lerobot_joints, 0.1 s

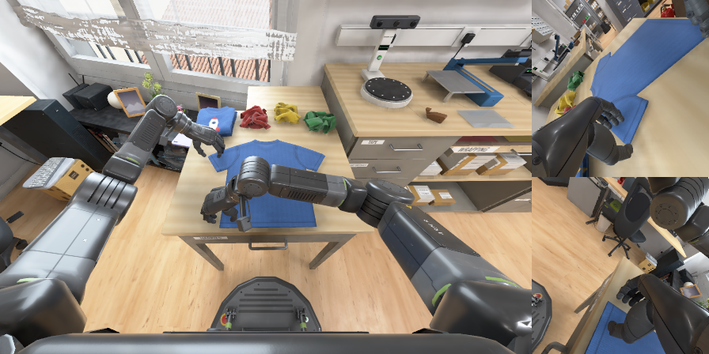R joints 62 12 -78 103 63 -64 -6, 337 133 803, 0 0 -100, -1 100 0, 42, tips 15 18 124, 21 75 125, 4 75 125, -12 76 122, -28 78 109. L joints 64 24 -37 48 80 -87 -82, 607 217 804, 8 0 -100, -1 100 0, 42, tips 15 -19 125, 21 -76 125, 4 -76 125, -12 -76 122, -28 -78 109. Torso joints 245. Base. Head 0 49. Camera 112 2 1324, 59 0 -80, 0 -100 0
{"right_j1.pos": 62.2, "right_j2.pos": 11.6, "right_j3.pos": -77.8, "right_j4.pos": 103.4, "right_j5.pos": 63.2, "right_j6.pos": -64.0, "right_j7.pos": -5.8, "right_grip.pos": 44, "right_thumb_x.pos": 15.2, "right_thumb_y.pos": 18.2, "right_thumb_z.pos": 124.1, "right_index_x.pos": 20.8, "right_index_y.pos": 75.0, "right_index_z.pos": 125.3, "right_middle_x.pos": 4.2, "right_middle_y.pos": 75.3, "right_middle_z.pos": 125.1, "right_ring_x.pos": -12.2, "right_ring_y.pos": 75.7, "right_ring_z.pos": 121.7, "right_little_x.pos": -27.8, "right_little_y.pos": 78.2, "right_little_z.pos": 109.1, "left_j1.pos": 64.2, "left_j2.pos": 24.5, "left_j3.pos": -36.9, "left_j4.pos": 48.5, "left_j5.pos": 79.7, "left_j6.pos": -86.7, "left_j7.pos": -82.2, "left_grip.pos": 44, "left_thumb_x.pos": 14.9, "left_thumb_y.pos": -18.6, "left_thumb_z.pos": 124.7, "left_index_x.pos": 20.8, "left_index_y.pos": -75.5, "left_index_z.pos": 125.4, "left_middle_x.pos": 4.3, "left_middle_y.pos": -75.7, "left_middle_z.pos": 125.3, "left_ring_x.pos": -12.2, "left_ring_y.pos": -75.9, "left_ring_z.pos": 121.6, "left_little_x.pos": -27.7, "left_little_y.pos": -78.3, "left_little_z.pos": 109.4, "t1.pos": 245.1, "forward.pos": 0.0, "left.pos": 0.0, "turn_left.pos": 0.0, "pan.pos": 0.0, "tilt.pos": 48.7}

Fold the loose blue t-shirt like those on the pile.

{"right_j1.pos": 61.7, "right_j2.pos": 11.6, "right_j3.pos": -78.1, "right_j4.pos": 103.1, "right_j5.pos": 62.7, "right_j6.pos": -63.5, "right_j7.pos": -6.1, "right_grip.pos": 44, "right_thumb_x.pos": 15.4, "right_thumb_y.pos": 17.8, "right_thumb_z.pos": 124.2, "right_index_x.pos": 20.8, "right_index_y.pos": 75.5, "right_index_z.pos": 125.2, "right_middle_x.pos": 4.2, "right_middle_y.pos": 75.2, "right_middle_z.pos": 125.1, "right_ring_x.pos": -12.3, "right_ring_y.pos": 75.5, "right_ring_z.pos": 121.6, "right_little_x.pos": -27.7, "right_little_y.pos": 78.1, "right_little_z.pos": 109.1, "left_j1.pos": 64.1, "left_j2.pos": 24.2, "left_j3.pos": -36.9, "left_j4.pos": 47.5, "left_j5.pos": 79.7, "left_j6.pos": -86.5, "left_j7.pos": -82.9, "left_grip.pos": 44, "left_thumb_x.pos": 15.0, "left_thumb_y.pos": -18.5, "left_thumb_z.pos": 124.8, "left_index_x.pos": 20.8, "left_index_y.pos": -75.6, "left_index_z.pos": 125.3, "left_middle_x.pos": 4.3, "left_middle_y.pos": -75.1, "left_middle_z.pos": 124.8, "left_ring_x.pos": -12.3, "left_ring_y.pos": -76.5, "left_ring_z.pos": 121.6, "left_little_x.pos": -27.6, "left_little_y.pos": -78.1, "left_little_z.pos": 109.4, "t1.pos": 245.1, "forward.pos": -0.1, "left.pos": -0.1, "turn_left.pos": 0.0, "pan.pos": 0.1, "tilt.pos": 48.7}
